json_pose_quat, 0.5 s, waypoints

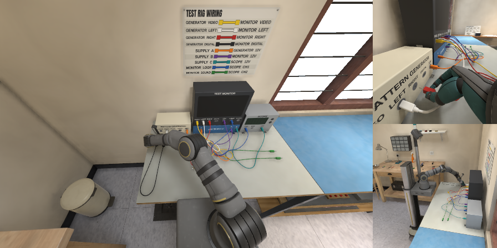R 584 221 51, 71 -3 -71, -4 -100 0, 2, tips 14 28 104, 13 49 105, 5 38 53. Base. Head -3 45. Camera 21 155 718, 71 -4 -71, -5 -100 0
{"arm": {"position": [0.584, 0.221, 0.051], "rotation": [0.008, 0.924, -0.016, 0.382], "gripper": 0.002, "thumb": [0.014, 0.028, 0.104], "index": [0.013, 0.049, 0.105], "middle": [0.005, 0.038, 0.053]}, "base": [0.000, 0.000, 0.000], "head": [-0.053, 0.784]}

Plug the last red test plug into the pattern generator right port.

{"arm": {"position": [0.598, 0.219, 0.051], "rotation": [0.008, 0.926, -0.016, 0.378], "gripper": 0.001, "thumb": [0.015, 0.036, 0.102], "index": [0.014, 0.042, 0.103]}, "head": [-0.055, 0.784]}
